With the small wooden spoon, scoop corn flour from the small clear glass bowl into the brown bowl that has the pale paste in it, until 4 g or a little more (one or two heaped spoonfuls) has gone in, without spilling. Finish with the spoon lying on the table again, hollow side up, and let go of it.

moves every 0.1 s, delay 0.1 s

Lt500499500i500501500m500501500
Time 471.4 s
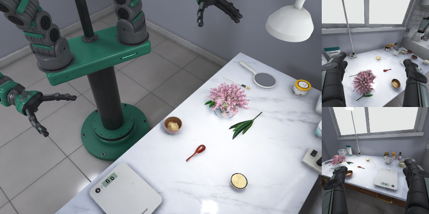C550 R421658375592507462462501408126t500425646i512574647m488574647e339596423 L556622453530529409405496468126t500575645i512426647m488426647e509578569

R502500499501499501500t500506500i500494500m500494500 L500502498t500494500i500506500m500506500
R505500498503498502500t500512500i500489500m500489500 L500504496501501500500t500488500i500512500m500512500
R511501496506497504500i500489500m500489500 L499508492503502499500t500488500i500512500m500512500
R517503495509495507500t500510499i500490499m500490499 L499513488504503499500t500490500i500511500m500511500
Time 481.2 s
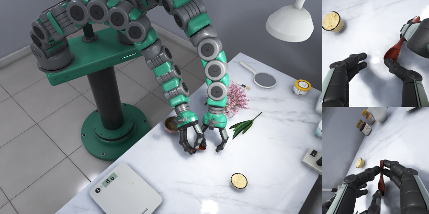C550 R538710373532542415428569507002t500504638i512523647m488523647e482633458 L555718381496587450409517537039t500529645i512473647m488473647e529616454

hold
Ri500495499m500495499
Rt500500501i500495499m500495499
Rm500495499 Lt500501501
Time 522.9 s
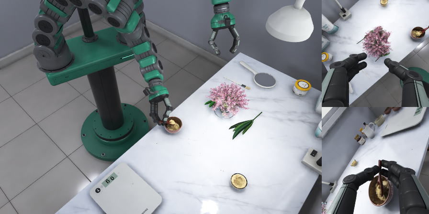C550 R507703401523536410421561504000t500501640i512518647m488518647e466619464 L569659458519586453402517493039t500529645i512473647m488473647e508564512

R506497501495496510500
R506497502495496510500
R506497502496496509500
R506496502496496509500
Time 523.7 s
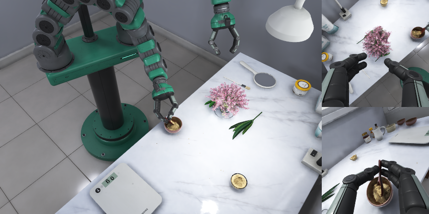C550 R512699402524530408407535487000t500501640i512518647m488518647e472620471 L569659458519586453402517493039t500529645i512473647m488473647e508564512

R506497503494496512500e508503513
R506498503494496513500e509504514
R508497503493496513500
R507497503494497512500
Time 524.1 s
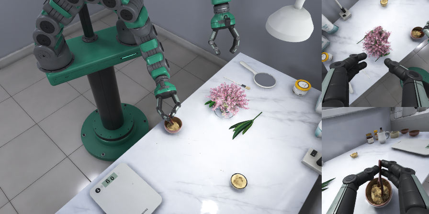C550 R515698404524526407403516480000t500501640i512518647m488518647e475621477 L569659458519586453402517493039t500529645i512473647m488473647e508564512

R507497504494497511500
R505498503495497508500
R503499501497498505500
hold
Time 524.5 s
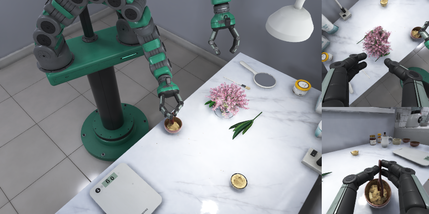C550 R518697405525521406403498474000t500501640i512518647m488518647e478624481 L569659458519586453402517493039t500529645i512473647m488473647e508564512

hold
hold
hold
hold
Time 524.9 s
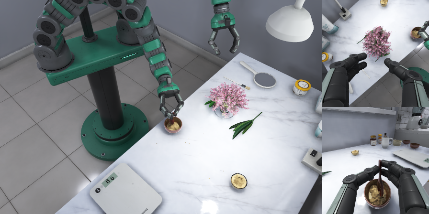C550 R518697405525521406404497474000t500501640i512518647m488518647e478624481 L569659458519586453402517493039t500529645i512473647m488473647e508564512

hold
hold
hold
hold
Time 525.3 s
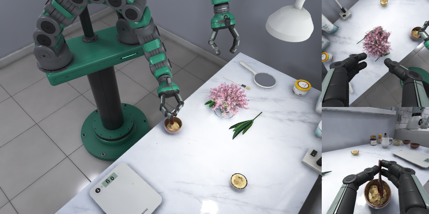C550 R518697405525521406404497474000t500501640i512518647m488518647e478624481 L569659458519586453402517493039t500529645i512473647m488473647e508564512

hold
hold
hold
hold
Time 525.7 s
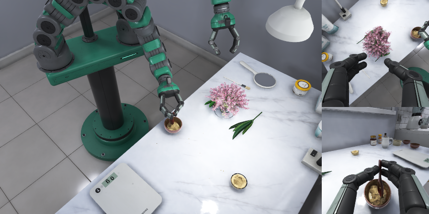C550 R518697405525521406404497474000t500501640i512518647m488518647e478624481 L569659458519586453402517493039t500529645i512473647m488473647e508564512

hold
hold
hold
hold
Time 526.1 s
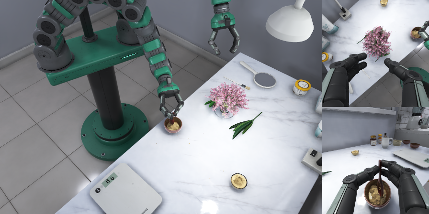C550 R518697405525521406404497474000t500501640i512518647m488518647e478624481 L569659458519586453402517493039t500529645i512473647m488473647e508564512

hold
hold
hold
hold
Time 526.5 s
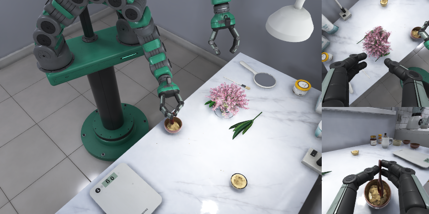C550 R518697405525521406404497474000t500501640i512518647m488518647e478624481 L569659458519586453402517493039t500529645i512473647m488473647e508564512

hold
hold
hold
hold
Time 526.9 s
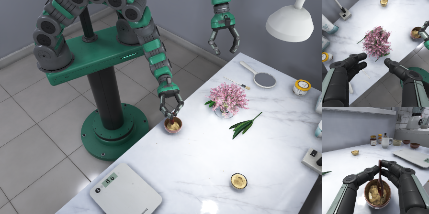C550 R518697405525521406404497474000t500501640i512518647m488518647e478624481 L569659458519586453402517493039t500529645i512473647m488473647e508564512

hold
R501495499
R502490498
R506486493500499500500
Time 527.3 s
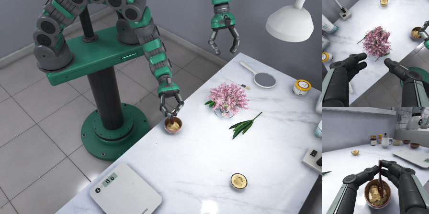C550 R518696405525521406404497474000t500501640i512518647m488518647e477623481 L569659458519586453402517493039t500529645i512473647m488473647e508564512

R512485486500498499500
R520489476500496497500
R526494468499494497500
R529498463499493496500
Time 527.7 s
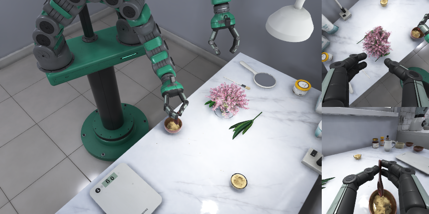C550 R524690399528521406404499471000t500501640i512518647m488518647e477620476 L569658458519586453402517493039t500529645i512473647m488473647e508564512

R531499461500492495500
R531499461499492495500
R531502462499492496500
R531501461500492496500
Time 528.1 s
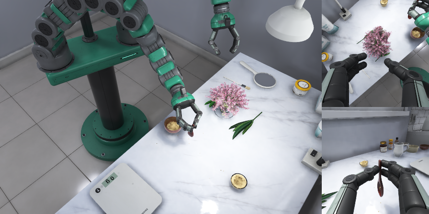C550 R537689383538518409408504462000t500501640i512518647m488518647e479624463 L569658458519586453402517493039t500529645i512473647m488473647e508564512

R531499460500492495500
R531501461500491495500
R531501461499491496500
R531500461499491496500
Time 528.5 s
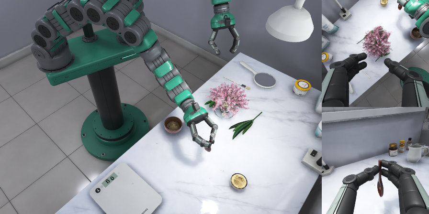C550 R551689367548515414412510453000t500501640i512518647m488518647e481632449 L569658458519586453402517493039t500529645i512473647m488473647e507564512

R531502461500492495500
R531501461500492495500
R528501463499492496500
R521502471499494497500
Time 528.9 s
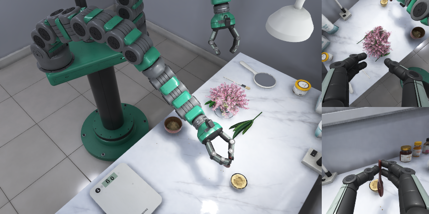C550 R566689348559511420419515443000t500501640i512518647m488518647e483645431 L569659458519586453402517493039t500529645i512473647m488473647e507564512

R514502481500496497500
R507501491500497498500
hold
R500500499
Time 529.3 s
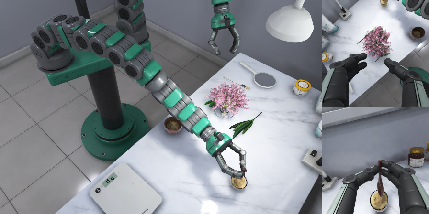C550 R572689342563508423423518439000t500501640i512518647m488518647e483650427 L569659458519586453402517493039t500529645i512473647m488473647e508564512

hold
hold
hold
R501503499
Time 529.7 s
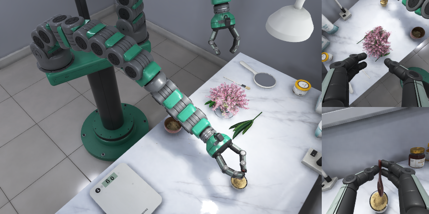C550 R572689341563508423423518438000t500501640i512518647m488518647e483650426 L569659458519586453402517493039t500529645i512473647m488473647e508564512

R502506498
R503510497
R504513496
R504516496
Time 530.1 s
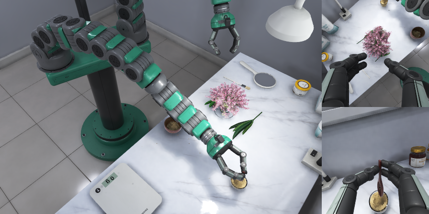C550 R572692341563508423423518438000t500501640i512518647m488518647e484653425 L569658458519586453402517493039t500529645i512473647m488473647e508564512

R503516497501500499500
R501514497502500499500
R500513497503500499500
R499512498505501497500
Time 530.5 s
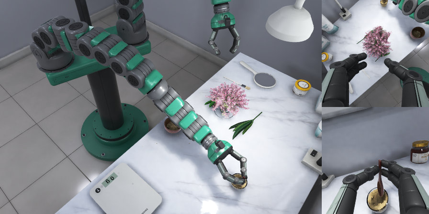C550 R574698339563509423423519439000t500501640i512518647m488518647e485660424 L569659458519586453402517493039t500529645i512473647m488473647e508564512

R499511499508501496500
R500508498511501495500
R499505496513502494500
R498504496514503493500
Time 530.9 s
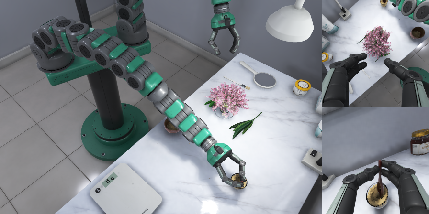C550 R573703338563514424424530442000t500501640i512518647m488518647e485662424 L569659458519586453402517493039t500529645i512473647m488473647e508564512

R497506496514503492500
R497505497514503492500
R497505496514503492500
R497505496514504492500
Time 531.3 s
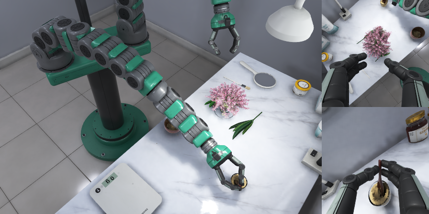C550 R572705336562522425426549454000t500501640i512518647m488518647e484660423 L569659458519586453402517493039t500529645i512473647m488473647e508564512

R495506495514504492500
R496504496514504492500
R494505495514505491500
R496505498513505491500
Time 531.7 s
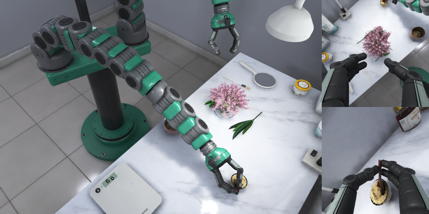C550 R570707334561531427431566470000t500501640i512518647m488518647e484659422 L569658458519586453402517493039t500529645i512473647m488473647e508564512

R493505496513506491500
R494504497513506491500
R494504497512506491500
R494504498512506490500
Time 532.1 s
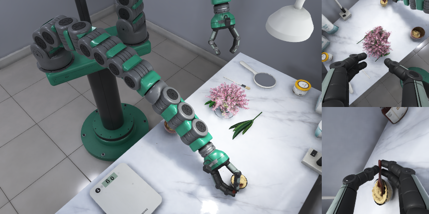C550 R568709333559536428439579490000t500501640i512518647m488518647e483657420 L569659458519586453402517493039t500529645i512473647m488473647e508564512

R494503499512506490500
R494503500512506490500
R494503500511506490500
R495503500511507489500
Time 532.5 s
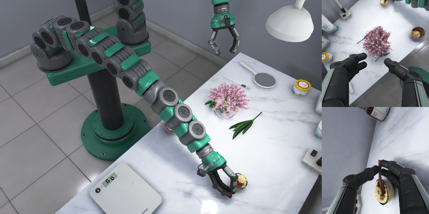C550 R566711332558540429451587510000t500501640i512518647m488518647e481656419 L569659458519586453402517493039t500529645i512473647m488473647e508564512

R494503499511508489500
R494501501511508488500
R494499501511508487500
R496493502510507488500
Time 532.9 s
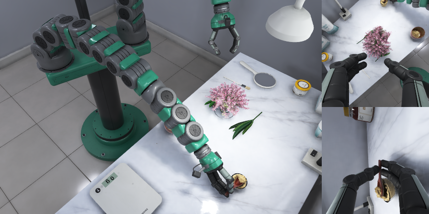C550 R564712333558542430468590529000t500501640i512518647m488518647e481655420 L569659458519586453402517493039t500529645i512473647m488473647e508564512

R497488502508506490500 L500500500
R498487502505505493500
R499489501503503496500
R499493500502501498500
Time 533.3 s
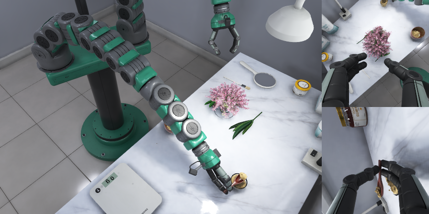C550 R562708333558542430485590542000t500501640i512518647m488518647e480652422 L569658458519586453402517493039t500529645i512473647m488473647e508564512

hold
hold
hold
hold
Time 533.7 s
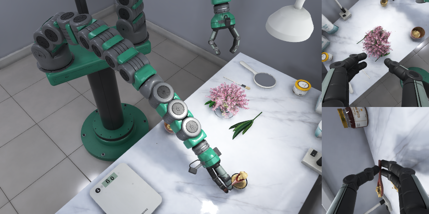C550 R562707334558542430487589544000t500501640i512518647m488518647e480651422 L569659458519586453402517493039t500529645i512473647m488473647e508564512

hold
hold
hold
hold
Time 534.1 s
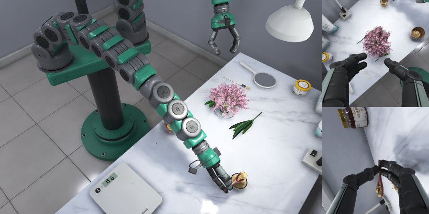C550 R562707334558542430487589543000t500501640i512518647m488518647e480651422 L569659458519586453402517493039t500529645i512473647m488473647e508564512

hold
hold
hold
hold
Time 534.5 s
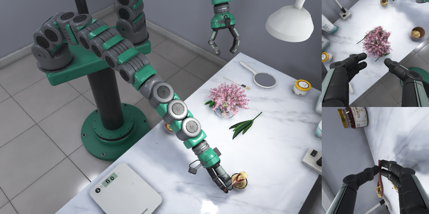C550 R562707333558542430487589543000t500501640i512518647m488518647e480651422 L569659458519586453402517493039t500529645i512473647m488473647e508564512

hold
hold
hold
hold
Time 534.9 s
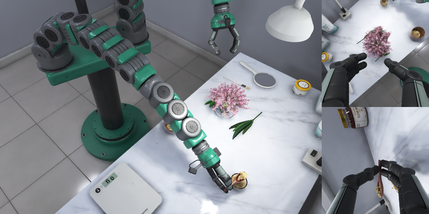C550 R562707334558542430487589543000t500501640i512518647m488518647e480651422 L569659458519586453402517493039t500529645i512473647m488473647e508564512

hold
hold
hold
hold
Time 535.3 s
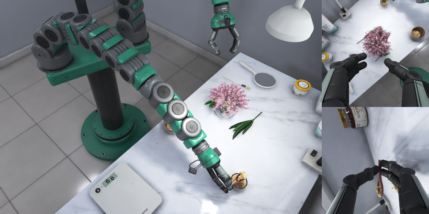C550 R562707334558542430487589543000t500501640i512518647m488518647e480651422 L569659458519586453402517493039t500529645i512473647m488473647e508564512

hold
hold
hold
hold
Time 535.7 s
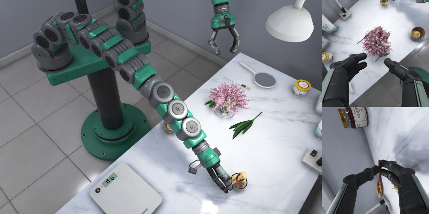C550 R562707333558542430487589543000t500501640i512518647m488518647e480651422 L569659458519586453402517493039t500529645i512473647m488473647e508564512

hold
hold
hold
hold
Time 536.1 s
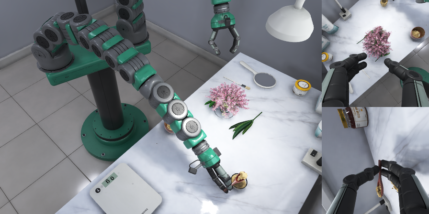C550 R562707333558542430487589543000t500501640i512518647m488518647e480651422 L569659458519586453402517493039t500529645i512473647m488473647e508564512

hold
hold
hold
hold
